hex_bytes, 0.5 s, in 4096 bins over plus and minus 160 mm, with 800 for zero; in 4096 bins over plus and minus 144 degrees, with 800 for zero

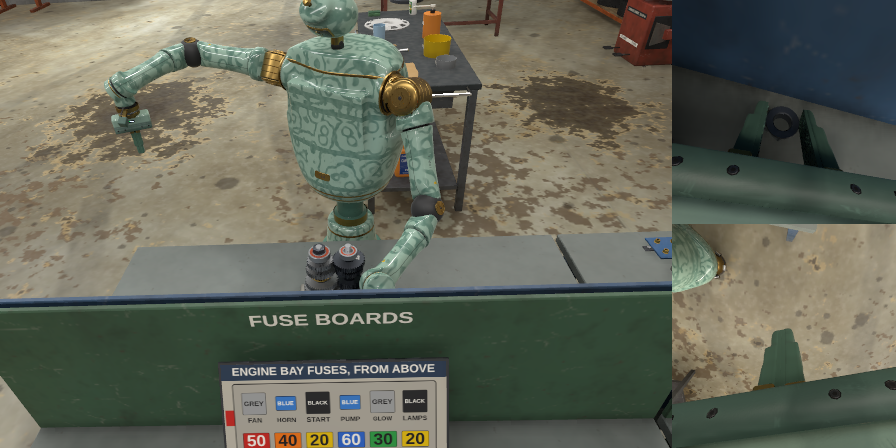R -678 715 1407, 0 100 0, -93 -1 -38, 0. L 63 967 695, 1 58 -81, -100 -2 -3, 34. Base. Camera 1018, -3 60 80, 100 5 0

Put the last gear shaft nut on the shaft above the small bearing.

800800800800800800FFFA857A83507D1801826C83800800800
